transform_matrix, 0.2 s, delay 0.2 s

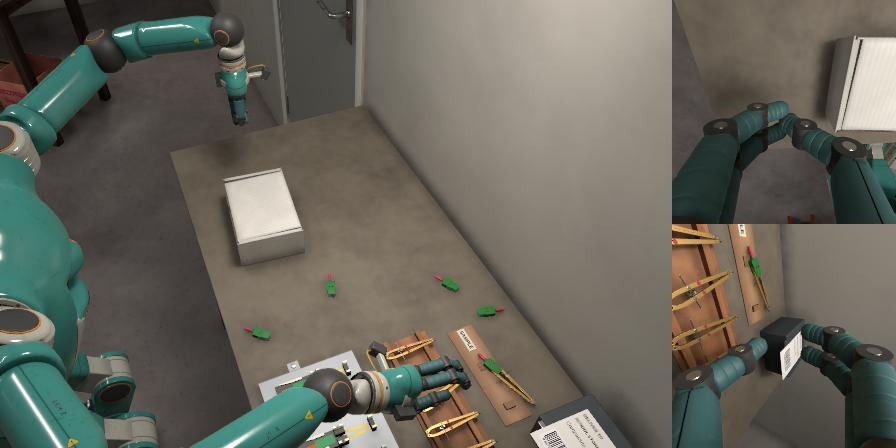R 689 -481 144, 88 -4 -47, 47 -2 88, 30, tips 0 -24 145, 12 23 146, -12 23 147. L 572 310 172, 0 3 -100, -16 -99 -3, 0, tips 0 4 144, 12 -4 146, -12 -4 146. Base. Camera 357 -821 986, 26 64 -72, 92 -38 -1
right matrix: 0.050 0.474 0.879 0.689 0.999 -0.022 -0.044 -0.481 -0.002 0.880 -0.474 0.144; gripper: 0.030; thumb: 0.000 -0.024 0.145; index: 0.012 0.023 0.146; middle: -0.012 0.023 0.147
left matrix: 0.988 -0.156 -0.001 0.572 -0.156 -0.987 0.031 0.310 -0.006 -0.031 -1.000 0.172; gripper: 0.000; thumb: 0.000 0.004 0.144; index: 0.012 -0.004 0.146; middle: -0.012 -0.004 0.146
base: 0.000 0.000 0.000

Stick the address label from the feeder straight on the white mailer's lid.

right matrix: 0.049 0.473 0.879 0.689 0.999 -0.023 -0.044 -0.481 -0.001 0.881 -0.474 0.144; index: 0.012 0.022 0.147
left matrix: 0.988 -0.156 -0.001 0.572 -0.156 -0.987 0.032 0.310 -0.006 -0.031 -0.999 0.172; thumb: 0.000 0.003 0.144; index: 0.012 -0.003 0.146
base: 0.007 -0.066 0.019
